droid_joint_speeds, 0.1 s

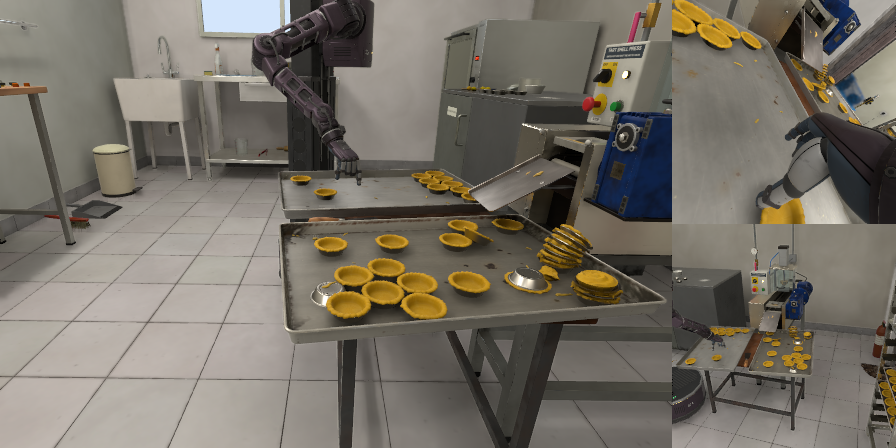R joints -60 50 18 104 14 -22 55, 205 -456 61, 0 1 -100, 92 -40 0, 51, tips 12 -4 104, 12 83 105, 5 37 62, -8 34 56, -17 33 50. Torso joints 608. Base. Camera 561 -1525 359, -32 87 -37, 94 35 2

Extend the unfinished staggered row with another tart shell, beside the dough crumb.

[-0.31, -0.06, 0.13, -0.38, 0.34, 0.63, -0.44, 0.36, 0.000, 0.000, 0.000, 0.000, 0.000, 0.000, 0.000, 0.000, 0.000, 0.000, 0.000, 0.000, 0.000, 0.000, 0.000, 0.005, 0.000, 0.000, 0.00]
